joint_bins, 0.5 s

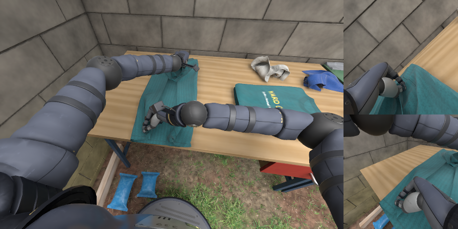R joints 78 14 -92 112 -127 43 -93, 374 193 828, -37 52 -77, 82 58 0, 0, tips 17 37 125, 17 51 125, 7 45 63, -10 43 56, -22 42 51. L joints 90 15 -115 48 29 -26 83, 850 135 834, 53 2 -85, -84 11 -53, 0, tips 16 -39 125, 17 -52 126, 6 -45 63, -10 -43 56, -22 -42 51. Torso joints 540. Base. Head 15 50. Camera 125 20 1247, 62 17 -77, 26 -97 0

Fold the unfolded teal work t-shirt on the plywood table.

128 128 128 128 128 128 128 61 125 88 140 122 171 142 128 126 137 128 125 136 127 128 131 128 128 128 128 128 128 128 60 125 169 140 122 86 142 128 128 136 128 130 136 128 129 134 128 128 128 128 128 128
